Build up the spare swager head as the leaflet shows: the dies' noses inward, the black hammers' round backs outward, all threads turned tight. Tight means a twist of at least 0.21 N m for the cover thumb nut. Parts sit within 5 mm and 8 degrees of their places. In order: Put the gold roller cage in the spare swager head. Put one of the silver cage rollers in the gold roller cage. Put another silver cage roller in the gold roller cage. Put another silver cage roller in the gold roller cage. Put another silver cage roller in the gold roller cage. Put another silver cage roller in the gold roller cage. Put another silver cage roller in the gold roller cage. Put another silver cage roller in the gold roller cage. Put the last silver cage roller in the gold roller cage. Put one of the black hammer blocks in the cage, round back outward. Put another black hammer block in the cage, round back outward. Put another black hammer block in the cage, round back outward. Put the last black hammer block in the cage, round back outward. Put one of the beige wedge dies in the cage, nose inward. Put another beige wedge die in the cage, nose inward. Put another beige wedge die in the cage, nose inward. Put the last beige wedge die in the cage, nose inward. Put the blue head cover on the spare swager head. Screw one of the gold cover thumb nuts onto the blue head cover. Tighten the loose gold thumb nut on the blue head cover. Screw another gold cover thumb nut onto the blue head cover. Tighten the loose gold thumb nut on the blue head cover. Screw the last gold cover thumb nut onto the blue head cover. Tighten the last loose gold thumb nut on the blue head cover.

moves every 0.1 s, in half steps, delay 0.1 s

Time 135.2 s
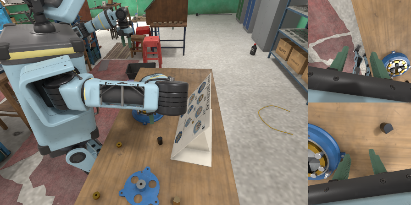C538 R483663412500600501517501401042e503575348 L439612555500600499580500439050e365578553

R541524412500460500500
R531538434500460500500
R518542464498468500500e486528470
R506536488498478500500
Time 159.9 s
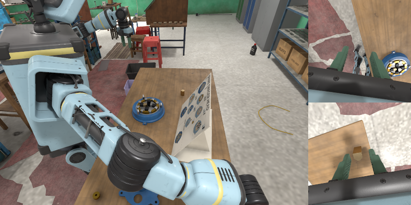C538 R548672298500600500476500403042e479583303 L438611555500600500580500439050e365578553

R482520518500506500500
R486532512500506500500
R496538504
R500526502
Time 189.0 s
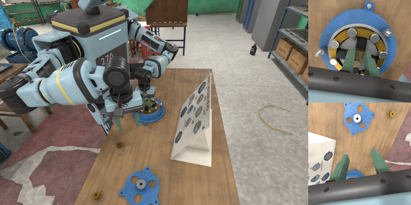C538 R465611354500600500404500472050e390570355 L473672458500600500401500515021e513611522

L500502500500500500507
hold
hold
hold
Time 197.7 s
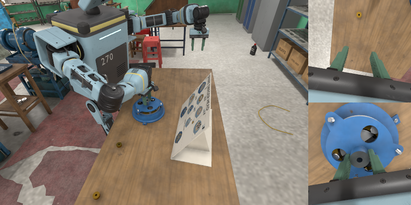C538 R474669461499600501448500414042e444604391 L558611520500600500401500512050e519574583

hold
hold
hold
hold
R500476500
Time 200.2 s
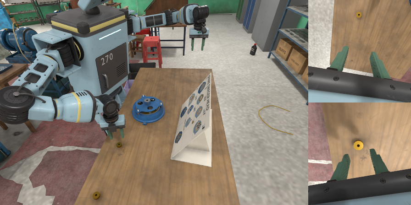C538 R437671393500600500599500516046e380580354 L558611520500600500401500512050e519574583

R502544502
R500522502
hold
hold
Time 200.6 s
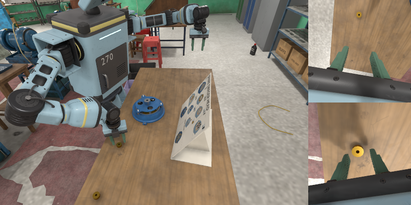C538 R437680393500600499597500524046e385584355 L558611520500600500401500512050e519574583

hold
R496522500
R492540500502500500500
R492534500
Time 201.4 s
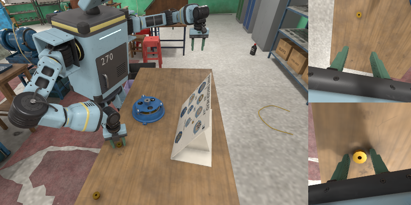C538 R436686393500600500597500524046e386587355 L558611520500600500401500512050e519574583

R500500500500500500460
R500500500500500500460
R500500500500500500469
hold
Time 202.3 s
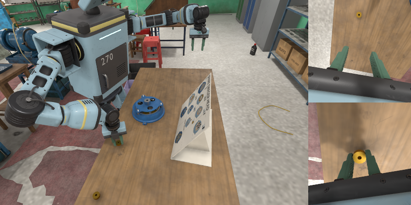C538 R436680393500600500597500524027e384585355 L558611520500600500401500512050e519574583

R504400514498486500500e482458496
R508410530500470502500e508462498
R521442560500450502500e552476500
R531472590500436502500
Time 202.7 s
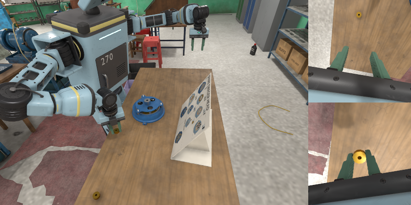C538 R437661398500600500592500539027e380577354 L558611520500600500401500512050e519574583

R535490604500430500500
R535498606500430500500
R535500606500430500500e632502541
R535500606502428500500e630500553
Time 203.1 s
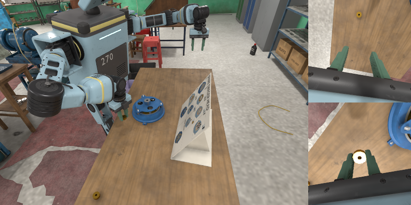C538 R445658420500600500560500580027e404577357 L558611520500600500401500512050e519574583

R535500606502428500500
R535500606500430500500
R533496604500430500500
R533498604502430500500
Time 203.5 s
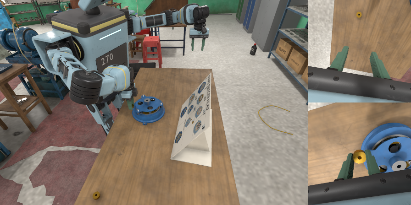C538 R453658443500600499510501600027e432577371 L558611520500600500401500512050e519574583

R533500606502430500500
R535500606502430500500
R535500606500430500500
R533504600500430498500
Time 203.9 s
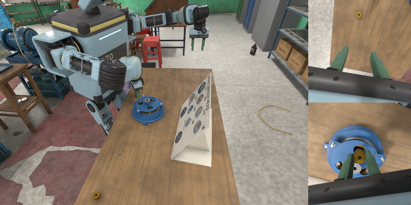C538 R461659465499600500458500591027e451578391 L558611520500600500401500512050e519574583

R525518580502428498500
R516528554502432500500
R510528526500452500500
R504520506500474498500
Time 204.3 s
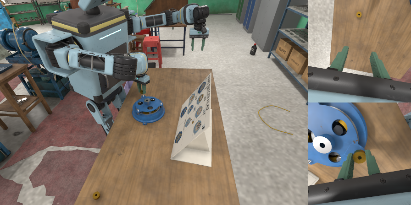C538 R466663481499600500419500558027e460580409 L558611520500600500401500512050e519574583

R500510498500488498500
hold
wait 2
R502500500
R504504500
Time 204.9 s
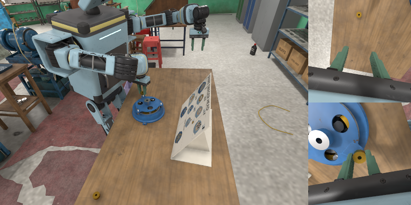C538 R466665481500600500414500551027e460581411 L558611520500600500401500512050e519574583

R504506502500500502500
R500510502
R500510500
R500510500
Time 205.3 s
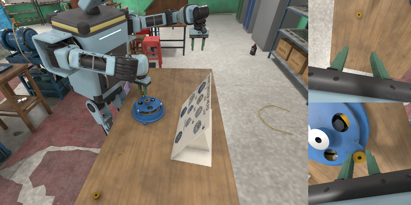C538 R466666481499600500414500551027e460582411 L558611520500600500401500512050e519574583

R500508500
R500506500
hold
hold
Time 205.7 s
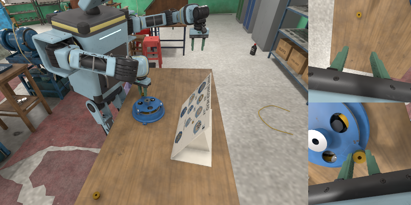C538 R466668481499600500414500551027e460583411 L558611520500600500401500512050e519574583

R500500498500550500500
R500500498500600500500
R500500500500616500500
R500500500500618500500
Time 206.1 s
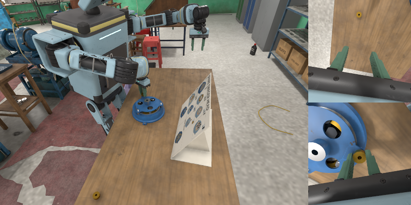C538 R466668481499600500438500579027e460585410 L558611520500600500401500512050e519574583

R500500500500618500500
R500500500500618500500
R502500500500616500500
R502500500500618500500
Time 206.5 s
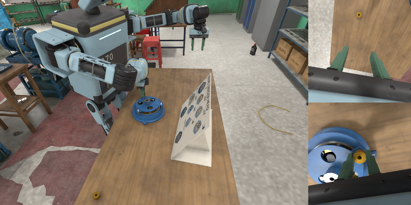C538 R466668481500600500522500598027e457592408 L558611520500600500401500512050e519574583

R502500500500620500500
R502500500500618500500
R502498500500618500500
R502498500502618500500
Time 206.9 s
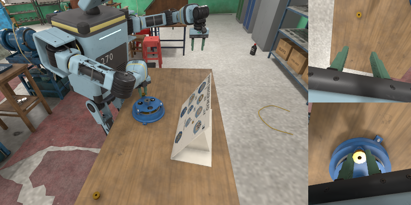C538 R466668481500600500589500545027e455600407 L558611520500600500401500512050e519574583

R504498500502618500500
R504498500500618500500
R504498500500618500500
R504498500502618500500
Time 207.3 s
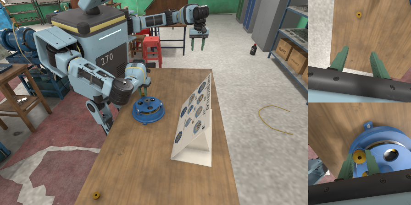C538 R466668481500600500591500459027e451609407 L558611520500600500401500512050e519574583

R504498500502618500500
R504498500502618500500
R504498500502620500500
R506498500500620500500
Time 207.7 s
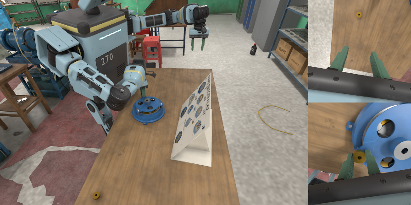C538 R466669481500600500526500403027e446618408 L558611520500600500401500512050e519574583

R506498498500618500500
R506498498502618500500
R506498498500618500500
R506498498500618500500
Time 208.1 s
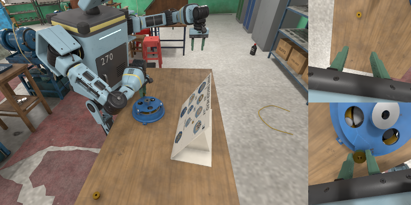C538 R466669481499600500441499419027e439628411 L558611520500600500401500512050e519574583

R506498498500618500500
R504498498500612500500
R504498496500570500500
hold
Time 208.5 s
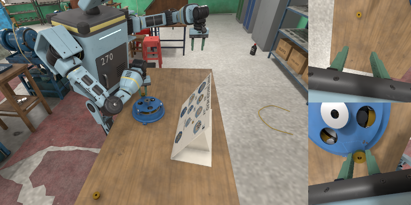C538 R466669481500600500400500493027e431637418 L558611520500600500401500512050e519574583

R504498496500504500500
hold
hold
R500500500
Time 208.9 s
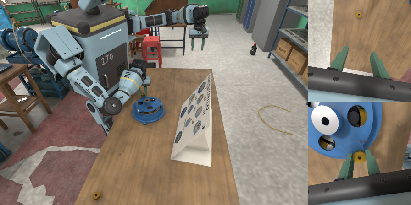C538 R466669481500600500400500505027e430639419 L558611520500600500401500512050e519574583

hold
hold
hold
R500500500500500500500
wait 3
R500500500500490500511
R502498500500450500500
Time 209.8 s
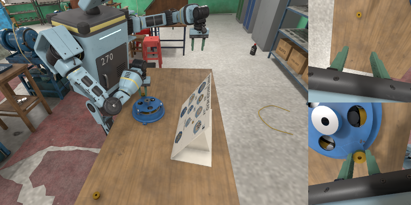C538 R466669481500600500400500505027e430639419 L558611520500600500401500512050e519574583

R504496498500410498500
R504496498500392498500e554436456
R500498500500390500500
R500500500500390500500
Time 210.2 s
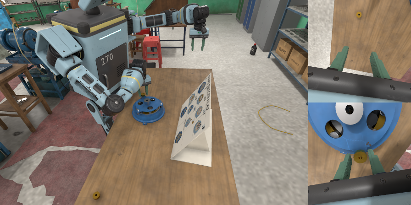C538 R466668481500600500413500451038e437631413 L558611520500600500401500512050e519574583

R498500502500386500500
R500500500500386500500
R500500500500388500500
R500500500500386500500
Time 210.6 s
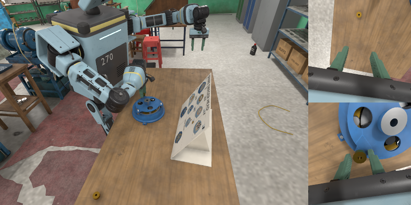C538 R466668481500600500479500402038e444620408 L558611520500600500401500512050e519574583

R500498500500386500500
R500500500500386500500
R500500500500386500500
R500500500500386500500
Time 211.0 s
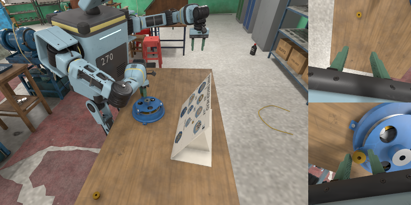C538 R466668481500600500560500420038e450610407 L558611520500600500401500512050e519574583

R500500500500386500500
R500500500500386500500
R500500500500386500500
R498500500500386500500
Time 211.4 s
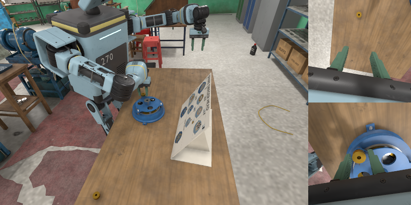C538 R466668481500600500600500494038e454601407 L558611520500600500401500512050e519574583

R500500500500388500500
R500498500500390500500
R500500500500394500500e506482504
R500500500500394500500
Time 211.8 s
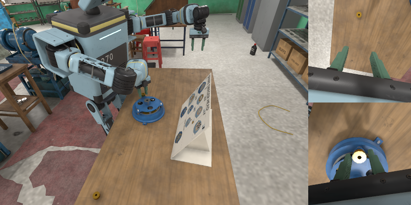C538 R466668481500600500571500570038e457594408 L558611520500600500401500512050e519574583

R500500500500388500500
R500500500498386500500
R500500500498388500500
R500500500500386500500
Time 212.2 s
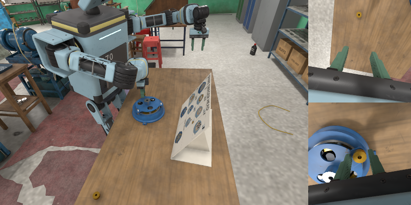C538 R466668481500600500496500600038e459588409 L558611520500600500401500512050e519574583

R500500500500388500500
R500500500500420500500
R500500500500468500462
R500500500500528500500
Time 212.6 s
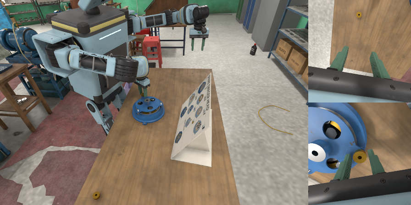C538 R466668481500600500429500570038e460583411 L558611520500600500401500512050e519574583

R500500500500582500500
R500500500500610500500
R500500500500616500500
R500500500502616500500
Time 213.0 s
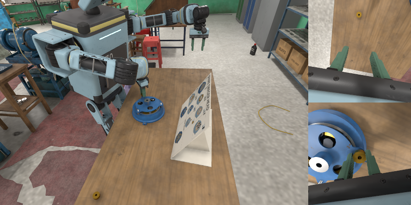C538 R466668481500600500469500595027e459586410 L558611520500600500401500512050e519574583

R502500500502616500500
R502498500500616500500
R502498500502618500500
R502498500502618500500
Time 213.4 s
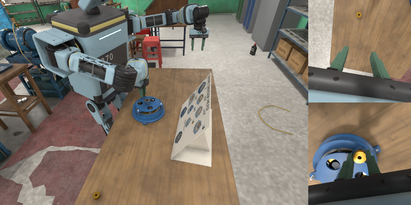C538 R466668481500600499552501585027e457593408 L558611520500600500401500512050e519574583

R502498500500616500500
R502498500502616500500
R502498500502618500500
R502498500500616500500
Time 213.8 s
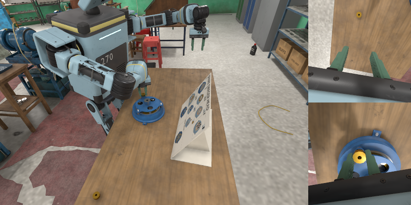C538 R466669481500600500599500514027e454601407 L558611520500600500401500512050e519574583

R502498500500616500500
R502498500500616500500
R502498500500618500500
R504498500500618500500
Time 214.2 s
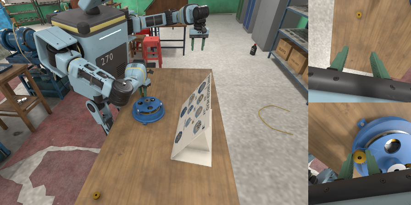C538 R466669481500600500574500433027e450610407 L558611520500600500401500512050e519574583

R504498500500616500500e472550506
R504498500502616500500
R504498500502616500500
R504496500500616500500
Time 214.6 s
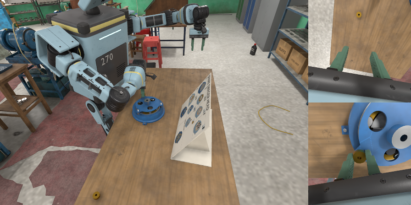C538 R466669481500600500495500400027e444621409 L558611520500600500401500512050e519574583

R504496498500616500500
R504496498502618500500
R504496498500618500500
R504496498500616500500
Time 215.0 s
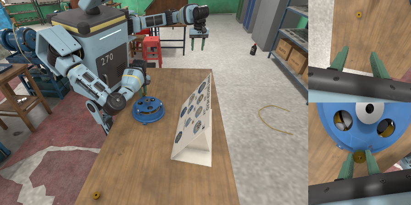C538 R466669481499600500420500440027e437630412 L558611520500600500401500512050e519574583

R504496498500616500500
R504496498500582500500
R504496498500534500500
hold
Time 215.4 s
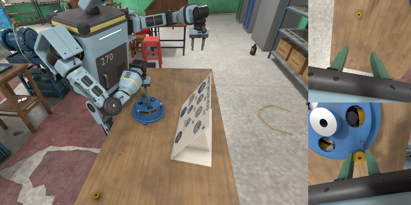C538 R466669481500600500401500513027e430639419 L558611520500600500401500512050e519574583

hold
R500500500500500500500
hold
hold
hold
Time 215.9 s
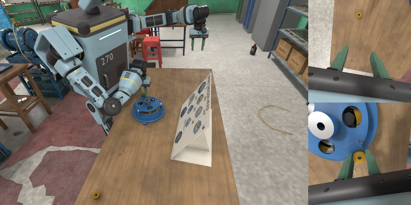C538 R466669481500600500401500517027e429639419 L558611520500600500401500512050e519574583

R500500500500500500500
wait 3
R502498500500450500511
R504496498500402498500
R504498498500386498500
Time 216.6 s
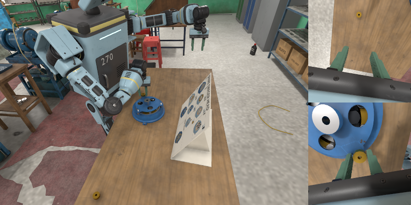C538 R466669481500600500400500492038e431638418 L558611520500600500401500512050e519574583

R500500500500386500500
R500500500500386500500
R500500500500386500500
R500500500500386500500
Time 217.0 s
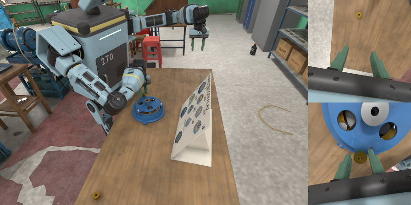C538 R466669481500600500441500419038e439627411 L558611520500600500401500512050e519574583

R500498500500388500500
R498498500500388500500
R498500502500386500500
R500500502500386500500
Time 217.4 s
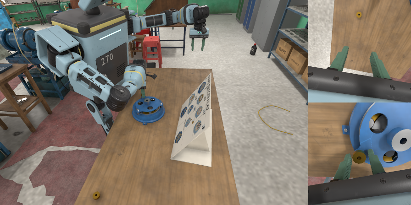C538 R466669481500600500522500403038e446617408 L558611520500600500401500512050e519574583

R500500500500386500500
R500500498500386500500
R500500500500386500500
R500500500500386500500
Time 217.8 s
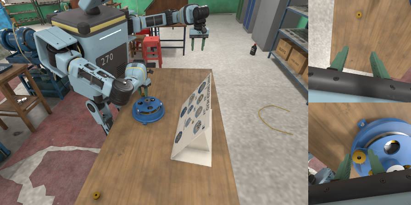C538 R466669481500600500589500454038e451608407 L558611520500600500401500512050e519574583

R500500500500388500500
R500500500500386500500
R500500500500386500500
R500498500500386500500
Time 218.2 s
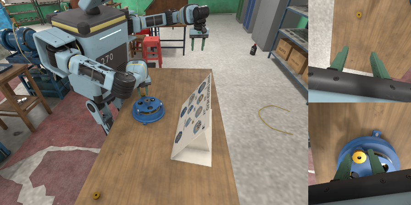C538 R466669481500600499593500536038e455599407 L558611520500600500401500512050e519574583

R500498500500386500500
R500500500500386500500
R500500500500386500500
R500500500500388500500
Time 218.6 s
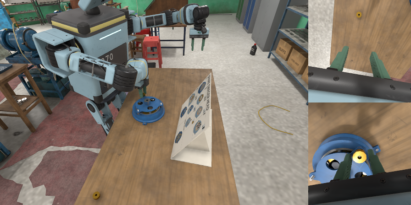C538 R466669481500600500533500594038e458592408 L558611520500600500401500512050e519574583

R500500500500386500500
R500500500500386500500
R500500500498394500500
R500500500498434500500
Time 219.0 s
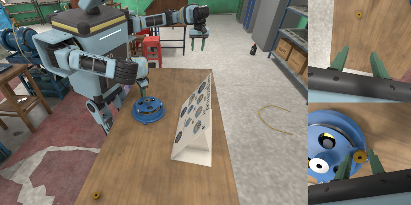C538 R466669481500600500451500587038e460585410 L558611520500600500401500512050e519574583

R500500500500484500462
R500500500500544500500
R500500500500592500500
R500500500500612500500
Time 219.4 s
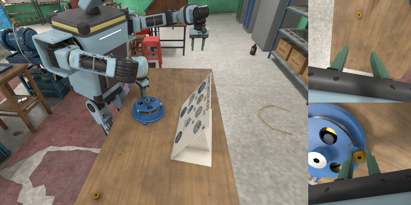C538 R466669481500600500455500589027e460584411 L558611520500600500401500512050e519574583

R500500500500614500500
R500500500502614500500
R500500500502614500500
R500500500502614500500
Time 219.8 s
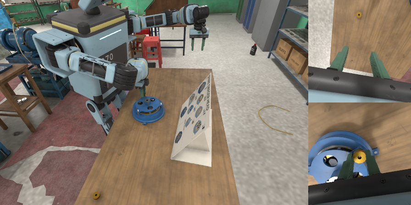C538 R466669481500600500539500592027e458591409 L558611520500600500401500512050e519574583

R500500500502614500500
R502500500502614500500
R502500500502614500500
R502500500502614500500
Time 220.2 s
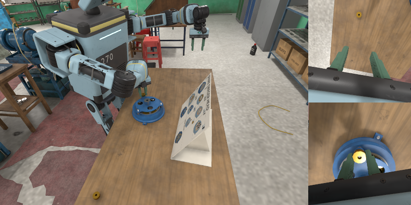C538 R466669481500600499595500532027e456598407 L558611520500600500401500512050e519574583

R502498500502614500500
R502498500502614500500
R502498500500614500500
R502498500500614500500
